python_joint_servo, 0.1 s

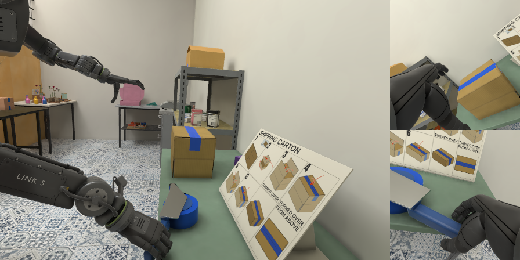R joints -29 11 16 86 4 -19 58, 306 -395 788, 34 24 -91, 57 -82 0, 42, tips 13 12 104, 18 67 105, 3 67 105, -10 67 103, -23 69 92. L joints 62 54 -93 129 -3 -57 82, 482 97 1108, 41 -15 -90, -84 32 -44, 81, tips 13 31 89, 17 -110 89, 3 -111 91, -10 -111 87, -26 -105 70. Torso joints 921. Base. Camera 54 -776 1165, 68 71 -20, 73 -68 6
right.servo_j([-0.502, 0.201, 0.271, 1.503, 0.068, -0.333, 1.016])
right.gripper.move(0.042)
right.move_thumb(0.013, 0.012, 0.104)
right.move_index(0.018, 0.067, 0.105)
right.move_middle(0.003, 0.067, 0.105)
right.move_ring(-0.010, 0.067, 0.103)
right.move_little(-0.023, 0.069, 0.092)
left.servo_j([1.074, 0.941, -1.616, 2.259, -0.049, -0.998, 1.438])
left.gripper.move(0.081)
left.move_thumb(0.013, 0.031, 0.089)
left.move_index(0.017, -0.110, 0.089)
left.move_middle(0.003, -0.111, 0.091)
left.move_ring(-0.010, -0.111, 0.087)
left.move_little(-0.026, -0.105, 0.070)
torso.move(0.921)
base.move(0.000, 0.000, 0.000)

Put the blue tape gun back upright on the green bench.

right.servo_j([-0.495, 0.200, 0.270, 1.488, 0.067, -0.324, 1.014])
right.move_middle(0.003, 0.066, 0.105)
left.move_middle(0.003, -0.111, 0.090)
left.move_ring(-0.011, -0.110, 0.087)
left.move_little(-0.026, -0.106, 0.069)
